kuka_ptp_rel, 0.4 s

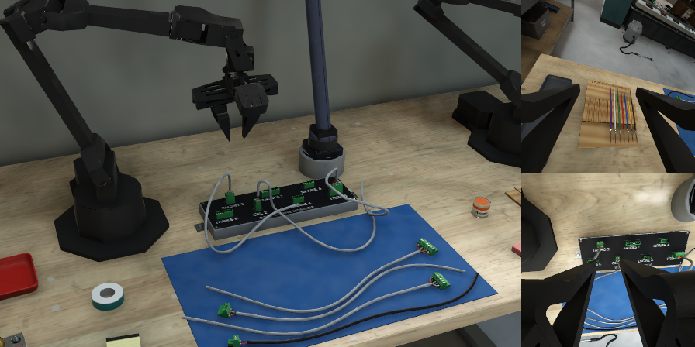R joints 78 -23 122 4 78 77, 97 -229 173, -6 5 -100, 0 100 5, 27. L joints -46 -56 153 56 61 123, 282 487 193, 81 -20 -55, -3 -95 31, 66. Camera 1178 -603 785, -80 31 -52, 36 93 1

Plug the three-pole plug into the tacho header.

END
